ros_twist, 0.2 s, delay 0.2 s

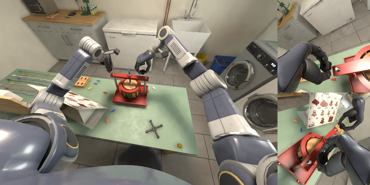R 577 58 1054, 0 0 -100, -26 97 0, 27, tips 15 25 124, 24 68 125, 6 68 126, -10 42 56, -22 42 51. L 572 289 1052, 0 0 -100, -96 -26 0, 28, tips 15 -24 124, 24 -67 125, 7 -67 126, -10 -43 56, -22 -42 51. Base. Camera 107 13 1470, 58 9 -81, 15 -99 0

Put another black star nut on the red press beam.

right_twist: {linear: {x: -0.045, y: -0.062, z: 0.000}, angular: {x: 0.05, y: -0.07, z: 0.00}}
right_gripper: {position: 0.012}
right_thumb: {thumb_x: 0.000, thumb_y: 0.000, thumb_z: 0.000}
right_index: {index_x: 0.000, index_y: 0.000, index_z: 0.000}
right_middle: {middle_x: 0.000, middle_y: 0.000, middle_z: 0.000}
right_ring: {ring_x: 0.000, ring_y: 0.000, ring_z: 0.000}
right_little: {little_x: 0.000, little_y: 0.000, little_z: 0.000}
left_twist: {linear: {x: -0.033, y: -0.059, z: -0.001}, angular: {x: 0.04, y: -0.03, z: 0.00}}
left_gripper: {position: 0.012}
left_thumb: {thumb_x: 0.000, thumb_y: 0.000, thumb_z: 0.000}
left_index: {index_x: 0.000, index_y: 0.000, index_z: 0.000}
left_middle: {middle_x: 0.000, middle_y: 0.000, middle_z: 0.000}
left_ring: {ring_x: 0.000, ring_y: 0.000, ring_z: 0.000}
left_little: {little_x: 0.000, little_y: 0.000, little_z: 0.000}
cmd_vel: {linear: {x: 0.000, y: 0.000}, angular: {z: 0.00}}
